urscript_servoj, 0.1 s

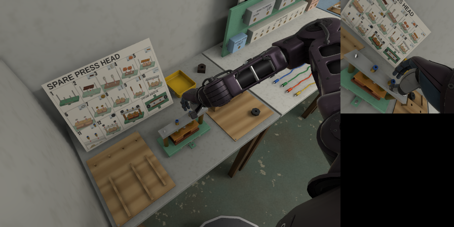R joints 49 82 -78 126 28 -66 91, 402 -341 146, 0 0 -100, 88 -48 0, 21, tips 12 22 105, 20 56 105, 5 56 105, -8 35 55, -18 33 50. Torso joints 760. Base. Camera 245 63 741, 30 -50 -81, -90 -44 -6
servoj([0.8529, 1.4301, -1.3626, 2.1968, 0.4879, -1.1519, 1.5902])
rq_move(189)
set_thumb([0.012, 0.022, 0.105])
set_index([0.020, 0.056, 0.105])
set_middle([0.005, 0.056, 0.105])
set_ring([-0.008, 0.035, 0.055])
set_little([-0.018, 0.033, 0.050])
set_torso([0.760])
set_base([0.000, 0.000, 0.0000])

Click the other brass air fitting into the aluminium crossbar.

servoj([0.8587, 1.4346, -1.3565, 2.2041, 0.5013, -1.1585, 1.5830])
rq_move(188)
set_thumb([0.012, 0.023, 0.105])
set_ring([-0.008, 0.033, 0.056])
set_little([-0.018, 0.033, 0.049])
